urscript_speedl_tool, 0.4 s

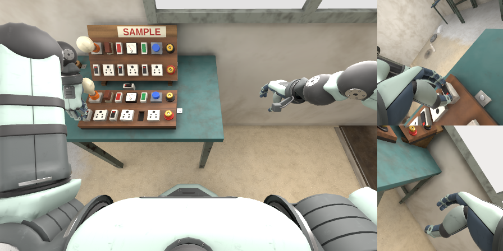R 275 470 333, 0 100 0, -17 0 98, 49, tips 12 8 104, 20 70 105, 5 70 105, -8 34 55. L -391 511 315, 0 100 0, 1 0 100, 25, tips 13 -20 105, 20 -58 105, 5 -57 103, -8 -34 55. Base. Head 0 63. Camera 572, 0 89 45, 100 0 0

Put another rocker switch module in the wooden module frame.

speedl(in_tool([0.000, 0.000, 0.000, 0.00, 0.00, 0.00]), a=5) # right
rq_move(99) # right
set_thumb([0.000, 0.000, 0.000]) # right
set_index([0.000, 0.000, 0.000]) # right
set_middle([0.000, 0.000, 0.000]) # right
set_ring([0.000, 0.000, 0.000]) # right
speedl(in_tool([-0.002, -0.002, 0.013, 0.00, 0.00, 0.00]), a=5) # left
rq_move(175) # left
set_thumb([0.000, 0.000, 0.000]) # left
set_index([0.000, 0.000, 0.000]) # left
set_middle([0.001, -0.004, 0.004]) # left
set_ring([0.000, 0.000, 0.000]) # left
set_base([0.000, 0.000, 0.000])
set_head([0.00, 0.00])
